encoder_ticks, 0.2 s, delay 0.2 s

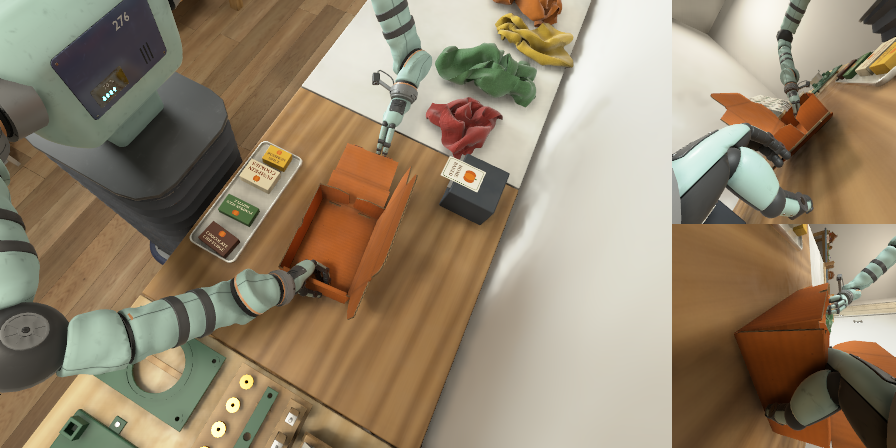R joints 82 51 -109 94 -2 -5 45, 535 -104 20, 58 4 -81, -5 100 2, 8, tips 11 26 105, 18 46 104, 4 48 105. L joints 79 63 -121 70 9 69 26, 497 268 46, 11 -49 -87, -18 85 -50, 45, tips 12 -9 105, 17 -66 105, 3 -65 104. Torso joints 293. Base. Camera 607 -256 780, -14 36 -92, 88 48 6
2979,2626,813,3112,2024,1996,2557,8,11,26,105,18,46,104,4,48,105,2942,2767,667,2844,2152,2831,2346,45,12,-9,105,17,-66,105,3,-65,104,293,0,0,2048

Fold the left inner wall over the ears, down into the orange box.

2959,2625,831,3109,2013,1988,2549,0,14,39,101,17,40,102,4,45,104,2968,2773,667,2886,2166,2782,2371,56,13,-7,105,18,-75,105,3,-76,106,292,0,0,2048
